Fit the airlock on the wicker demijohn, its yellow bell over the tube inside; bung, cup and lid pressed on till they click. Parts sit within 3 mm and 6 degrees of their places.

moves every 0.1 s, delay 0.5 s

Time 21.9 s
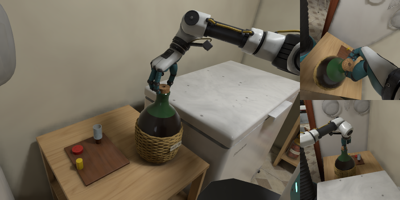C530 R515578406499600501417500445035t512521624i526572625m505570624r490542556l478542551e599533378

R501493498t502492500i500509500m500509500r500499502l500499501
R501490497t503494500i499507500m501509501r501497503l501498505
R500488498t502498500i499502500m501504501r500499506l500499503
R500487498t502502500i498499500r500500504l501498503
R500488499r500499503l501498503
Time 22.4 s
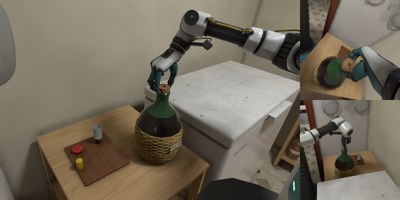C530 R515578406500600500417500444039t511518624i526573625m505571624r490542556l478542551e599532378

R500489499r500500502
R500493499r500500502
Rr500500502l500500502
Rr500500502
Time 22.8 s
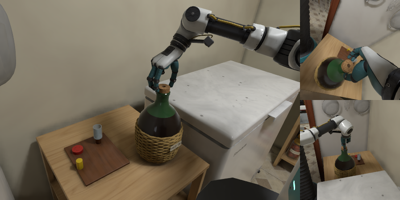C530 R515575406500600500417500444053t514512624i525580625m506580625r490540560l478540554e600530378

hold
Rl500501501
Rt500512500i500489500m500488500
Ri500488500
